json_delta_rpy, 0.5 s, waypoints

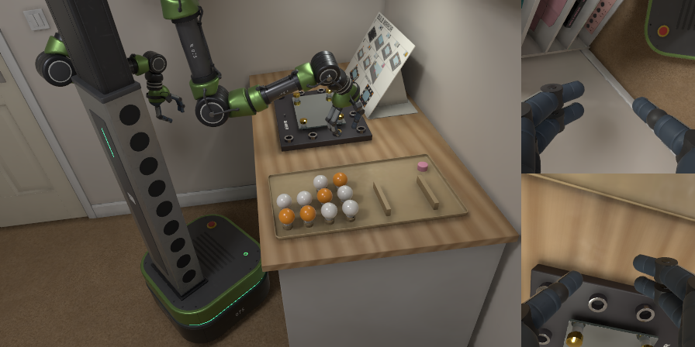R 422 -466 908, 0 1 -100, -95 30 0, 48, tips 0 -33 145, 12 32 146, -12 32 146. L 164 219 842, 39 0 -92, -92 0 -39, 46, tips 0 32 145, 12 -31 147, -12 -30 147. Base. Camera -439 -1171 1594, 46 65 -61, 75 -65 -12

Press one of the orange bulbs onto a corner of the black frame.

{"right": {"position": {"x": -123.0, "y": -126.6, "z": -0.9}, "rotation": {"roll": -0.4, "pitch": 0.1, "yaw": -24.6}, "thumb": {"thumb_x": 0.0, "thumb_y": -0.2, "thumb_z": 0.0}, "index": {"index_x": 0.0, "index_y": 0.2, "index_z": 0.0}, "middle": {"middle_x": 0.0, "middle_y": 0.2, "middle_z": 0.0}}, "left": {"position": {"x": -0.2, "y": -0.1, "z": 0.1}, "thumb": {"thumb_x": 0.0, "thumb_y": 0.7, "thumb_z": 0.4}, "index": {"index_x": 0.0, "index_y": -0.1, "index_z": -0.1}, "middle": {"middle_x": 0.0, "middle_y": -0.4, "middle_z": -0.3}}, "base": {"forward": 0.1, "left": 0.0, "turn_left": 0.0}}
